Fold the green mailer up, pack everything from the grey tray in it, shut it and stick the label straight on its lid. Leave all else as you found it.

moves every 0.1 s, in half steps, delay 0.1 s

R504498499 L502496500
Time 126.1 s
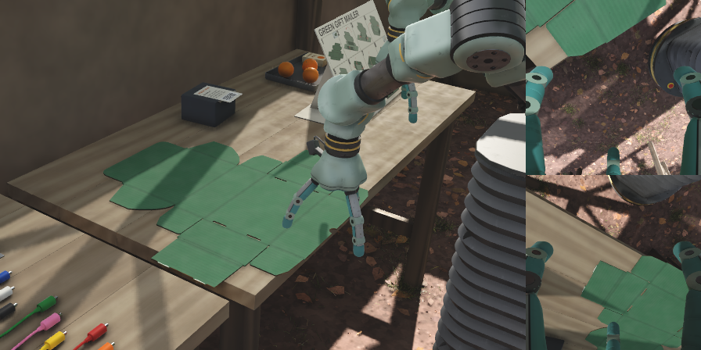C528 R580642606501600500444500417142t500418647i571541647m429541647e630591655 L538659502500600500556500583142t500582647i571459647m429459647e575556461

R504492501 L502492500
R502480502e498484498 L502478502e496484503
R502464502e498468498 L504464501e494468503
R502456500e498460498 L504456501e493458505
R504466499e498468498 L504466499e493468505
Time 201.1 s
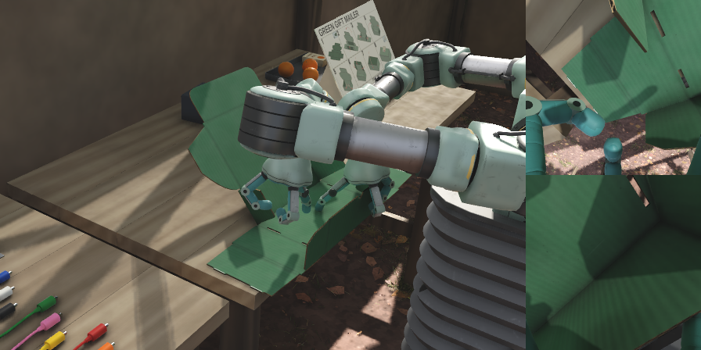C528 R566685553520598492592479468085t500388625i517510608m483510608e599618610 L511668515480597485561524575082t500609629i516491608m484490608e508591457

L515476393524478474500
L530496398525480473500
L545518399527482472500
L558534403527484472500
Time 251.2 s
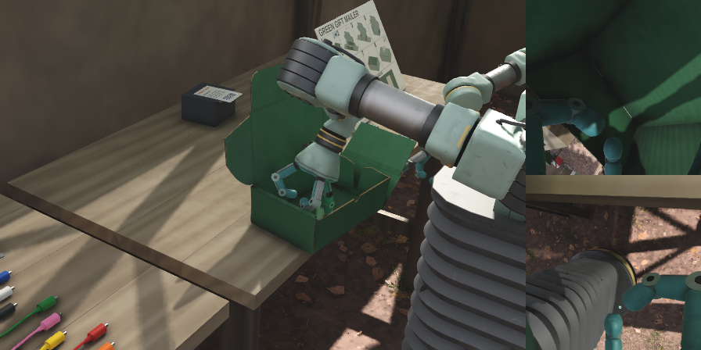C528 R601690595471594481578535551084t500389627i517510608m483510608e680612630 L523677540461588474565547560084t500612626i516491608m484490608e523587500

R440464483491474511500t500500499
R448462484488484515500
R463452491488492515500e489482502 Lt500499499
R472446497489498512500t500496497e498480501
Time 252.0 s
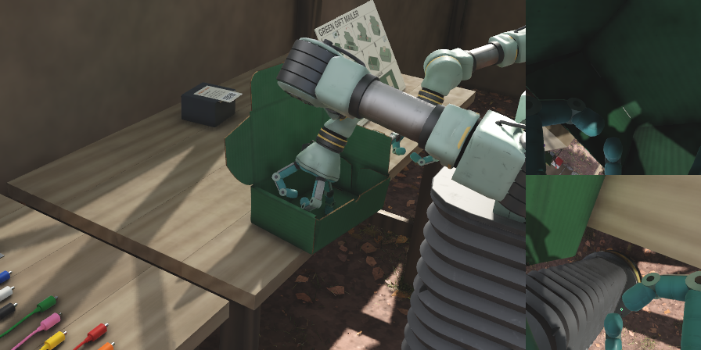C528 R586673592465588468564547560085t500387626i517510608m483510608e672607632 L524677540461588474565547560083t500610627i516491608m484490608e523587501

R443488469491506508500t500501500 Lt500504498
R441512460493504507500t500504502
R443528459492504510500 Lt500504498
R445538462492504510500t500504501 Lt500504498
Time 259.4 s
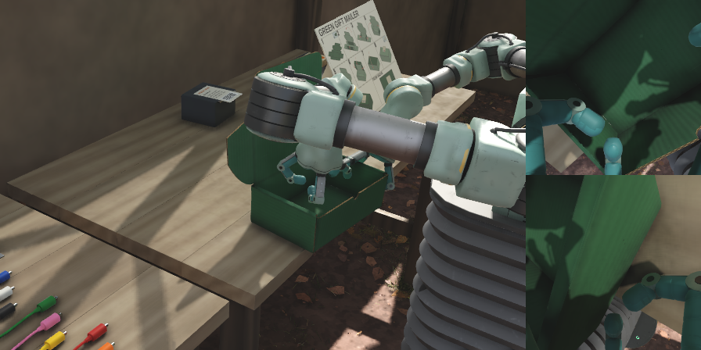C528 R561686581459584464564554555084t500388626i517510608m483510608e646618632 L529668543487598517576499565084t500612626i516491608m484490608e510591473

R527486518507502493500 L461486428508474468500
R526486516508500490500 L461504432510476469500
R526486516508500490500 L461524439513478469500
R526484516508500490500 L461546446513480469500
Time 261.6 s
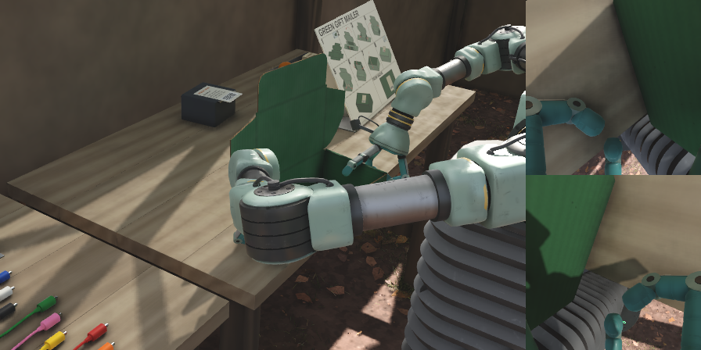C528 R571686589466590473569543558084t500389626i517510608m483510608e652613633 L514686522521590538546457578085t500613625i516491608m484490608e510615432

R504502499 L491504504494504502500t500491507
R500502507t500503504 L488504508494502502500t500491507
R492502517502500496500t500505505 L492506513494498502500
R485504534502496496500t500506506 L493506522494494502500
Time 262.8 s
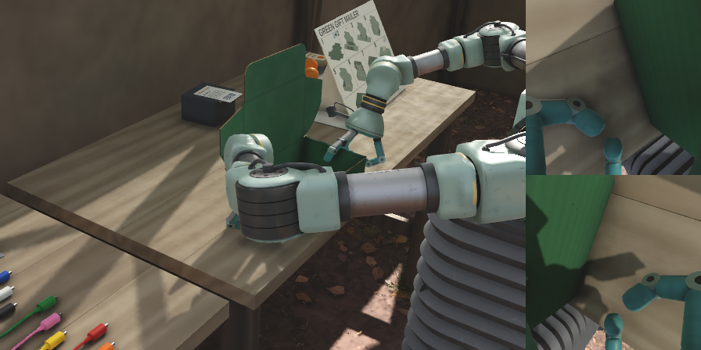C528 R560686609471591470563542565082t500392628i517510608m483510608e645611632 L509686537517591539538458582086t500614625i516491608m484490608e508615446

R491504526t500501503 L497506514496494501500t500495502
R496504515502500496500 L500506507t500495502
R500502507t500504505 L501502502t500497502
R502488506t500507506 L500486500t500501501
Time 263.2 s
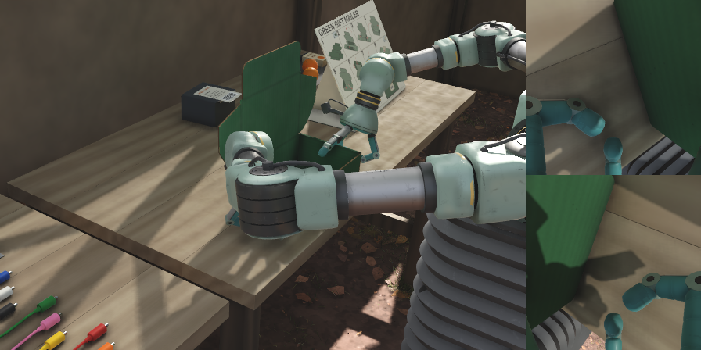C528 R558685613471591470562542567085t500387626i517510608m483510608e642611632 L509686539516591539536458583082t500608627i516491608m484490608e508616448

R502468503 L500464500
R502440503t500504502 L501436502t500502500
R503420498t500499497 L504420499t500503499
R503434498t500497496 L505438497t500502499
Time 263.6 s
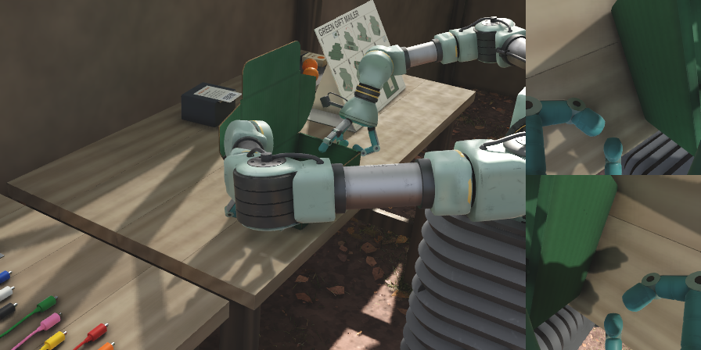C528 R557679614472591470562541567081t500393630i517510608m483510608e643609632 L508680540516591538536459584083t500611628i516491608m484490608e508613449

Rt500497497 L504466495
Rt500497498 Lt500500499
Rt500498499
hold
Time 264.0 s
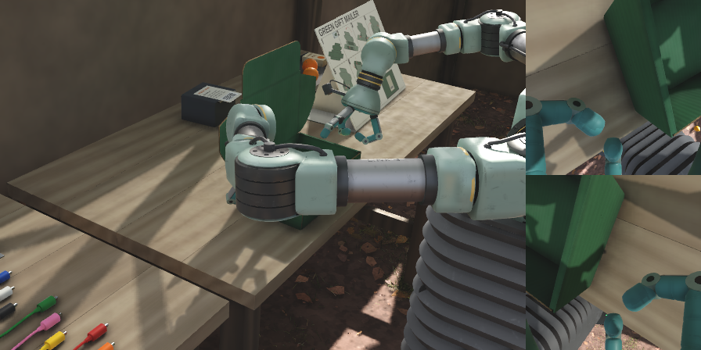C528 R558673614472591470563540567084t500389626i517510608m483510608e644605632 L509674539516591537536459584084t500612626i516491608m484490608e507608448

Le500494510
R502488496 L503488498
R502474496e494480499 L503474498e500474507
R503456498e494464499 L502458499e501460504
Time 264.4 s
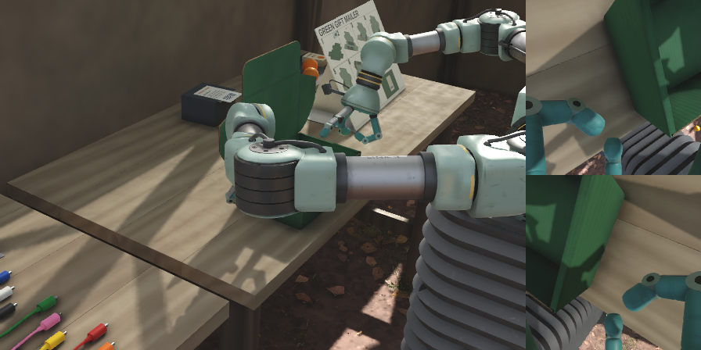C528 R558673614473591470563540567084t500388626i517510608m483510608e644604632 L509673540516591537536459584084t500612626i516491608m484490608e507607448

R502440499e494448499 L500442500e501446504
R502432499e494440499 L502430499e501440504
R501434497e494440499 L502432499e501442504
R501438497e494442499 L501436497e501444504
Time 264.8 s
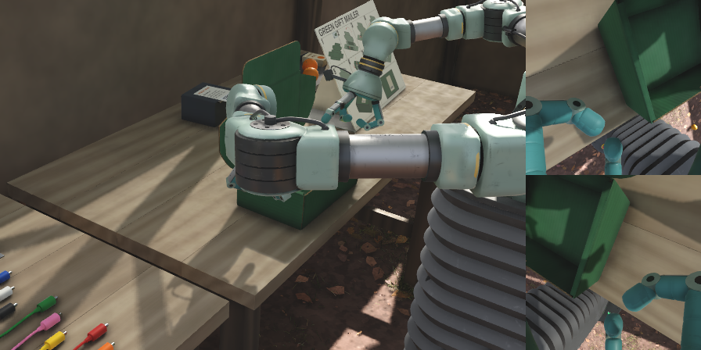C528 R558663614472591470563540567084t500388626i517510608m483510608e644596632 L509663540516591537536459584084t500612626i516491608m484490608e507599448

R501440497e494444499 L501442497e501444504
R501440497e494446499 L501442497e501444504
R502442499e494446499 L502442499e501446504
R503446498e494448499 L503446498e501448504
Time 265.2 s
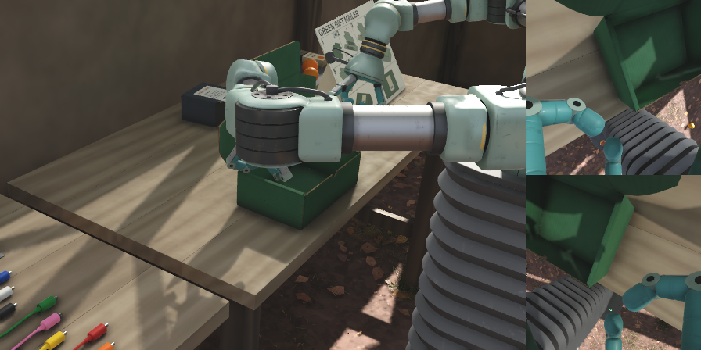C528 R558652614472591470563540567084t500388626i517510608m483510608e644586632 L508652540516591537536459584084t500612626i516491608m484490608e507588448

R503458498e492454498 L503458498e500456507
R501474497e492470498 L503474498
R501488497
hold
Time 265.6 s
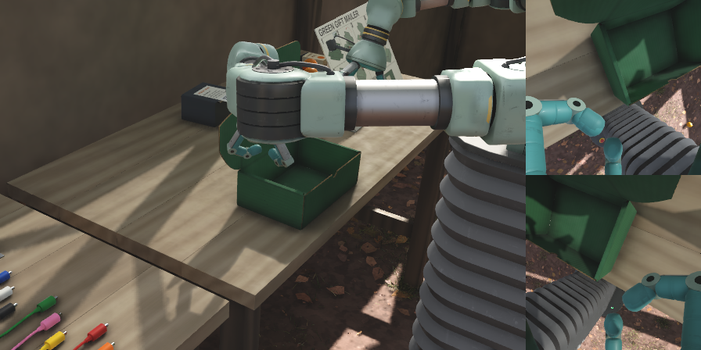C528 R558646614472591470563540567084t500388626i517510608m483510608e644577632 L509646540516591537536459584084t500612626i516491608m484490608e507580448

hold
hold
hold
L501496497
Rt500502502i501501505m499501505
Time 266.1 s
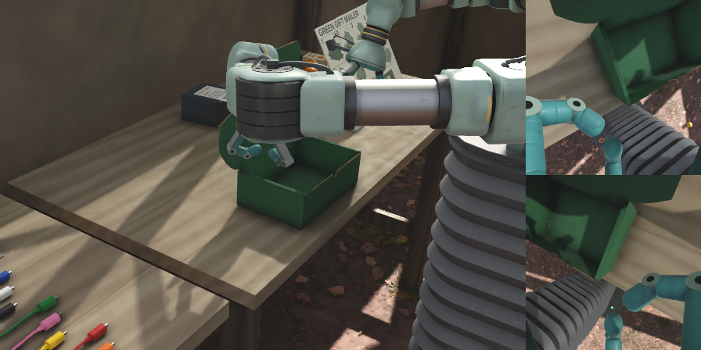C528 R558646614473591470563540567084t500388626i517510608m483510608e644577632 L509646540516591537536459584084t500612626i516491608m484490608e507580448

Rt500510509i511506526m489507526
Rt500519514i534519538m466519538
Rt500523516i549528531m452527531
Rt500520512i542524513m458524513
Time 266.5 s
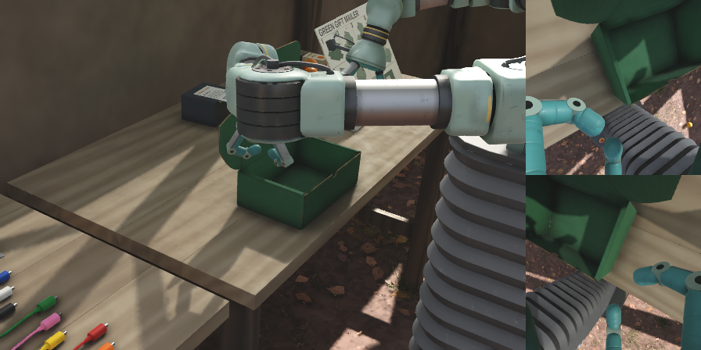C528 R558646614472591470563540567106t500402637i537521641m463522641e644577632 L508646540516591537536459584084t500612626i516491608m484490608e507580448

hold
Ri509505498m491505498
Rm497502499
Rt500503500i499500499m501500499 L503496498
R510492483502510496500t500512500i491495500m508495500 L519496478
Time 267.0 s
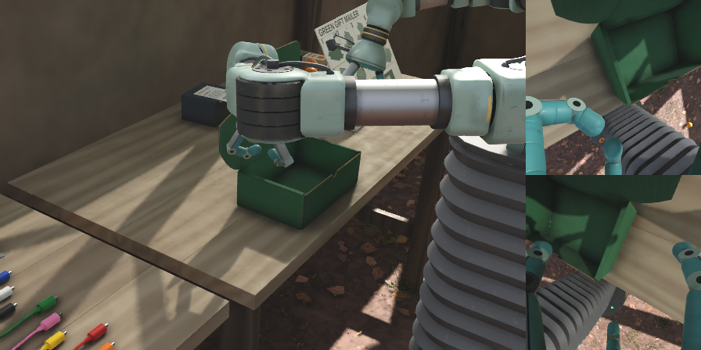C528 R558646614472591470563540567142t500418647i570540647m430540647e644577632 L509646540516591537536459584084t500612626i516491608m484490608e507580448

R523488463505522489500t500513500i490494500m510494500 L544496451
R534482443509532484500t500511500i490494500m510494500 L563498426
R540478434511538481500t500507500i490494500m510494500 L575496415
R539478433511538478500t500505500i490494500m510494500 L576498412
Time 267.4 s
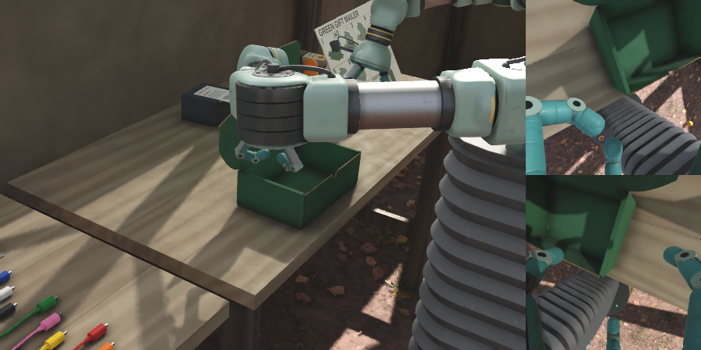C528 R561645610474593475571536561122t500431647i560535647m440535647e645575633 L514646533516591537536459584084t500612626i516491608m484490608e508579441

R538480435510538479500t500505500i490494500m510494500 L574498413
R537482437510538479500t500506500i490494500m510494500 L574500416
R537482437510540479500t500507500i490494500m510494500 L575498418
R537480437510540479500t500508500i490494500m510494500 L558498436
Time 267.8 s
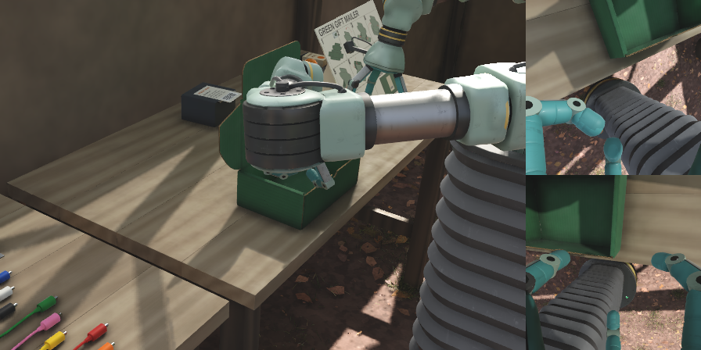C528 R568642599482597487587522544099t500438647i548528647m452528647e643570632 L527646518516591538536459584084t500612626i516491608m484490608e510580427

R537480437510540479500t500509500i490494500m510494500 L533498463
R538480438510538479500t500509500i496498500m504498500 L513498487
R538482438510538479500t500509500i496498500m504498500
R529486454508528483500t500511500
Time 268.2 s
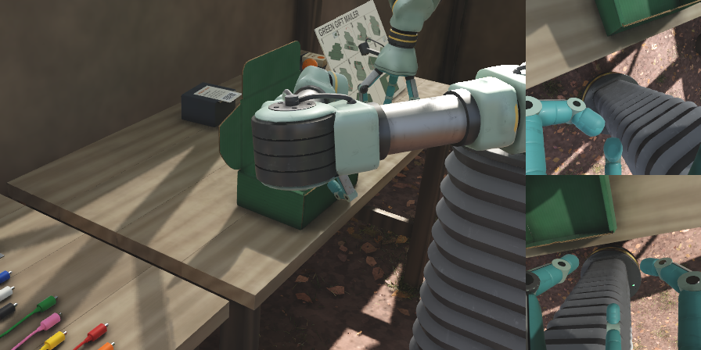C528 R574639588492600496597508523075t500449647i537521647m463521647e635566630 L534646510516591538536459584084t500612626i516491608m484490608e513580420

R518490473t500504499i492495498m508495498
R508494490501506497500t500501500i499499500m501499500
R505496497500502500500t500505499i495497499m505497499
Rt500515497i486492496m514492496
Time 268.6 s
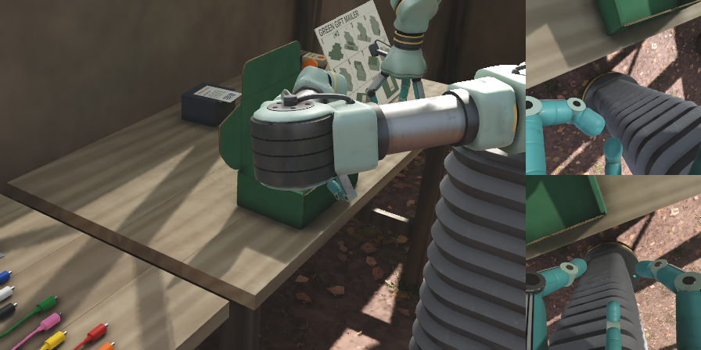C528 R578637582500600500599500511063t500456646i532518646m468519646e630564628 L534646510516591537536459584084t500612626i516491608m484490608e513580420

Rt500503500i502501500m498501500
hold
B500498502
B498493507
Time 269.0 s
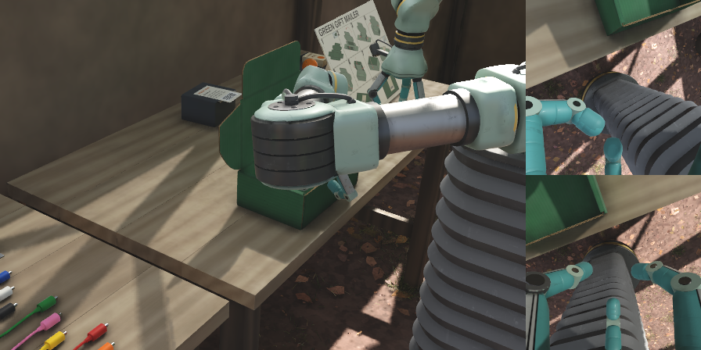C528 R578637582500600500599500510056t500463646i530517646m469517646e630564628 L534646510516591537536459584084t500612626i516491608m484490608e513580420

B497485514
B495478521
B494471527
B493465533
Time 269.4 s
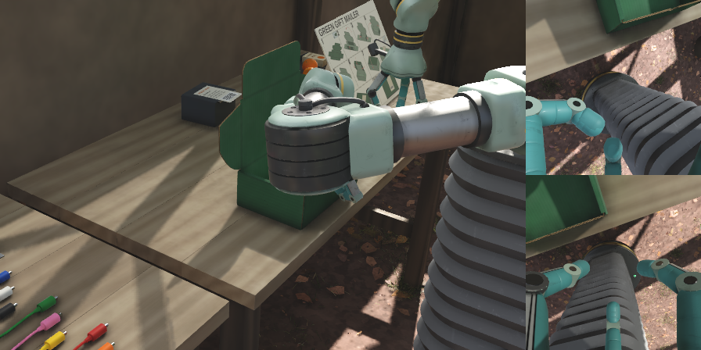C528 R578637583500600501599500514063t500461647i534520646m466520646e629564632 L537646510515591538532459585084t500612626i516491608m484490608e519580420

B493459539
B492453545
B491448550
B490443554
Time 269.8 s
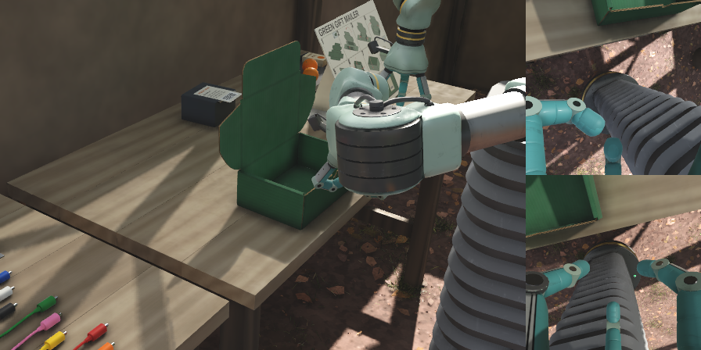C528 R580637589500600500597500525063t500461647i534520646m466520646e625564643 L548646512510591540523459588084t500612626i516491608m484490608e540580420

B489439557
B489435561
B489432564
B489430566
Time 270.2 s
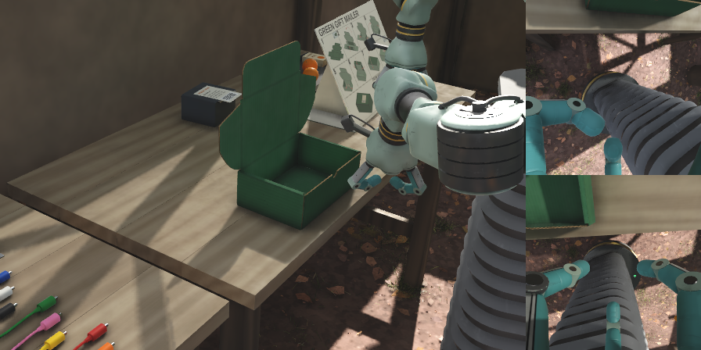C528 R582637598499600500591500541063t500461647i534520646m466520646e616564658 L563646516504591541507459591084t500612626i516491608m484490608e571580424

B488429568
B488428569
B489428569
B489428568
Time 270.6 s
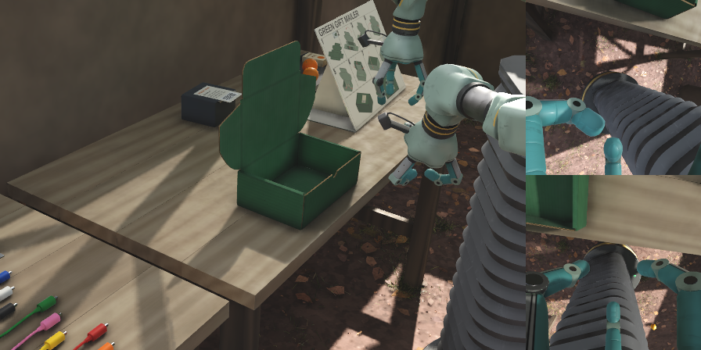C528 R581637608499600500581500559063t500461646i534520646m466520646e603564674 L580646524495591541489459591084t500612626i516491608m484490608e606580436

B489429567
B488431565
B489434562
B489438559
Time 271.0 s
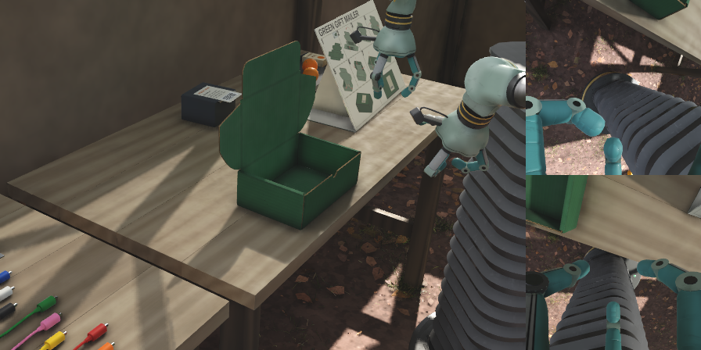C528 R579637619499600500567500574063t500461647i534520646m466520646e587564687 L594646536487591539471459587084t500612626i516491608m484490608e638580454

B490442556
B491446552
B492450547
B492456541
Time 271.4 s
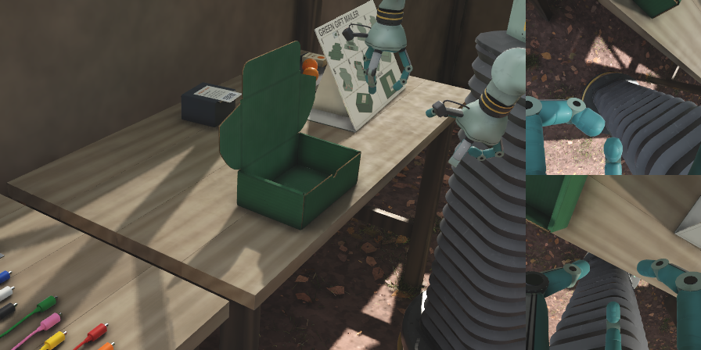C528 R575637627499600500554501584063t500461647i534520646m466520646e572564695 L604646548481591536457459580084t500612626i516491608m484490608e661580474

B493463535
B494469530
B495475524
B496482517
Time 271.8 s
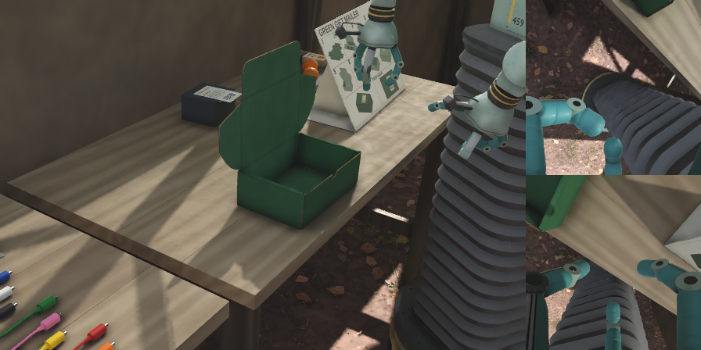C528 R572637632500600500544501590063t500461647i534520646m466520646e561564700 L609646557477591533448459575084t500612626i516491608m484490608e674580489

B497490510
hold
R504498497
hold
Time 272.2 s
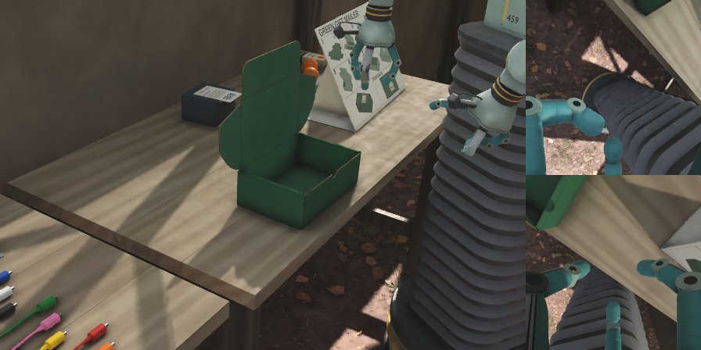C528 R571637633500600500541501591063t500461647i534520646m466520646e557564700 L611646559476591533446459573084t500612626i516491608m484490608e678580495

hold
hold
hold
R466500530500510500500
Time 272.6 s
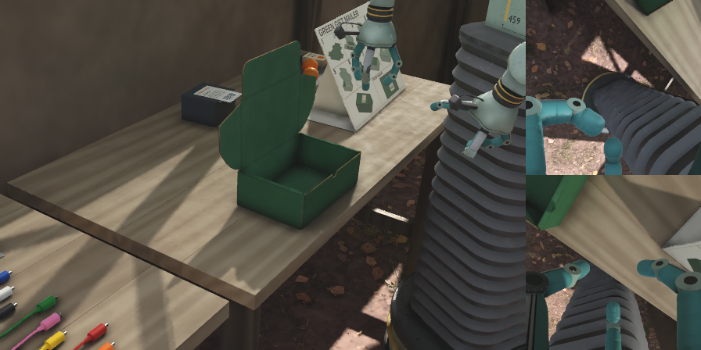C528 R571637632499600500541500591063t500461647i534520646m466520646e558564701 L611646559476591533446459573084t500612626i516491608m484490608e678580494

R429504555500522500500
R402508575500530500500
R397508581500532500500
R398508584500534500500
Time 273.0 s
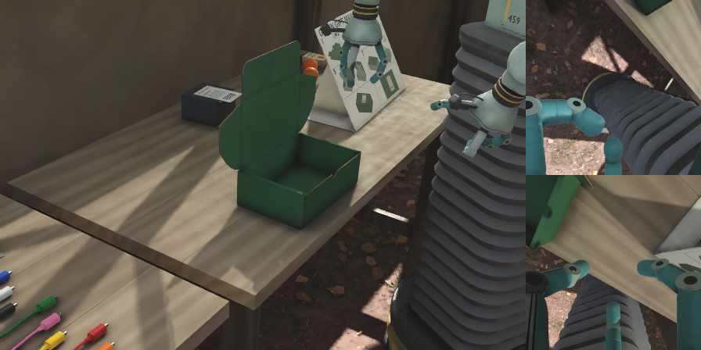C528 R561638640500600500550500587063t500461647i534520646m465520646e560565709 L611646559476591533446459573084t500612626i516491608m484490608e678580494

R400506585499538502500
R406506586499540502500
R411506588501542503500
R420504588502544501500
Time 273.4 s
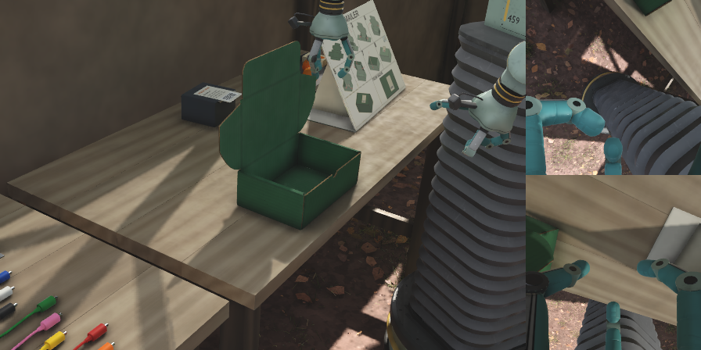C528 R543640654500600499568501573063t500461647i534520646m465520646e564567721 L611646559476591533446459573084t500612626i516491608m484490608e678580494

R427504587502546501500
R435502584500546500500
R443502582500546500500
R452500581499546502500
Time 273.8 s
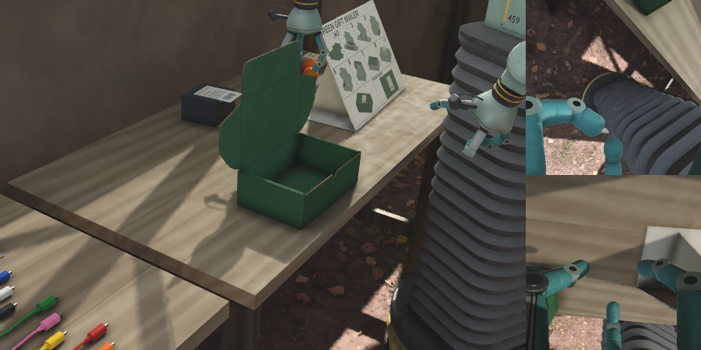C528 R529641669500600500585500552063t500461647i534520646m465520646e568569728 L611646559476591533446459573084t500612626i516491608m484490608e678580494

R460500583501546503500
R470500586502546501500
R479502590500544500500
R493502594500544500500e528504538
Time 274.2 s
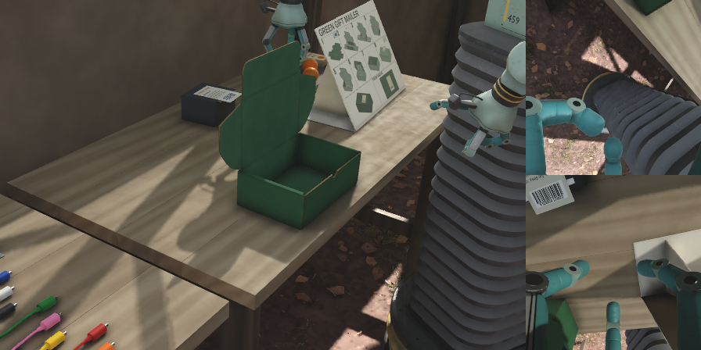C528 R521641684500600500596500527063t500461647i534520646m465520646e571570733 L611646559476591533446459573084t500612626i516491608m484490608e678580494

R504504597500544500500e537504547
R520504603502546501500e546506553
R533504607502546501500e556510560
R548504609500546500500
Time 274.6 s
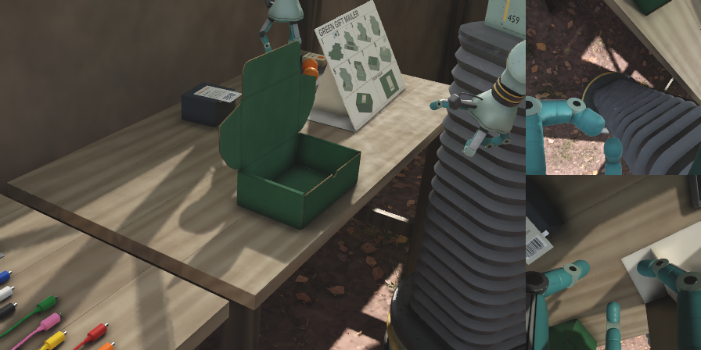C528 R521642701500600500600500500063t500461647i534520646m465520646e578571742 L611646559476591533446459573084t500612626i516491608m484490608e678580494

R557504612500544500500
R564504612500544500500
R567504614500542500500
R568504612500544500500
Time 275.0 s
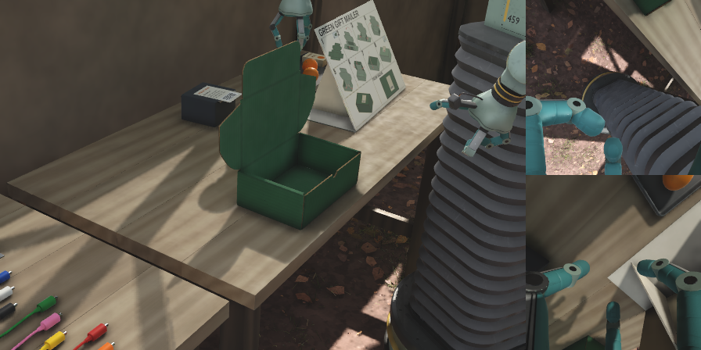C528 R529644720500600500596500473063t500461647i534520646m465520646e591574754 L611646559476591533446459573084t500612626i516491608m484490608e678580494

R568504612500544500500
R568506612500544500500
R568506612500542500500
R568506612501542498500e581522530
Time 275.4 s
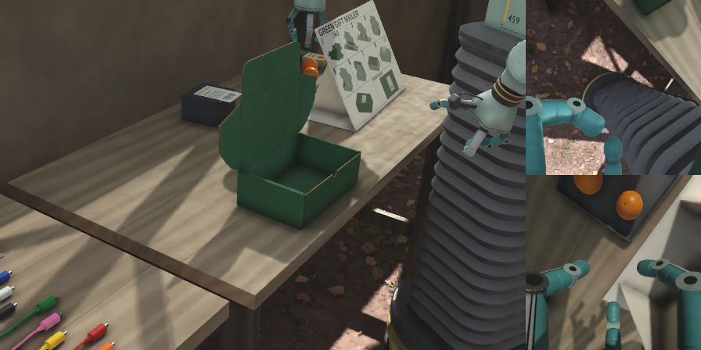C528 R541645740499600500586500448063t500461647i534520646m465520646e607578764 L611646559476591533446459573084t500612626i516491608m484490608e678580494

R567504614503542499500
R566506612501542498500
R566506612500542500500
R565506609500540500500
